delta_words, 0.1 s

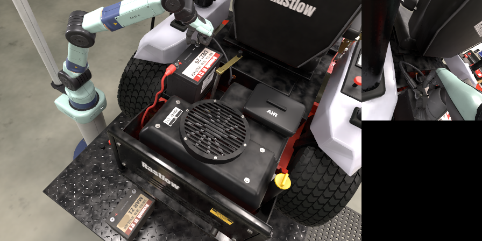R 124 622 761, 0 100 0, 98 0 21, 15, tips 17 26 106, 17 68 108, 6 44 71, -10 40 62, -22 39 57. Camera 1929, 7 83 55, 100 -9 0

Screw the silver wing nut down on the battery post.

R up 3t501500500i499500500m500500503r500500502l500500502
